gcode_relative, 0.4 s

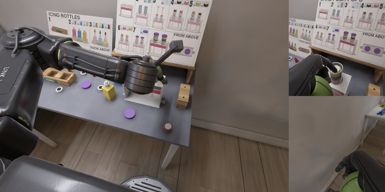R 519 -453 1048, 57 20 -80, 32 -95 0, 26, tips 15 18 124, 15 75 126, 6 43 74, -10 40 66, -21 39 59. L 475 65 1029, 43 -41 -81, -74 -67 -6, 42, tips 15 -8 124, 15 -86 125, 7 -44 74, -10 -40 66, -21 -39 60. Base. Head 15 52. Camera 95 18 1393, 59 16 -79, 26 -96 0

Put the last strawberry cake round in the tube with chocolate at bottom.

T2 G91 G1 X-44.5 Y-20.0 Z-66.1 A-1.3 B0.4 C-4.0 S40.4
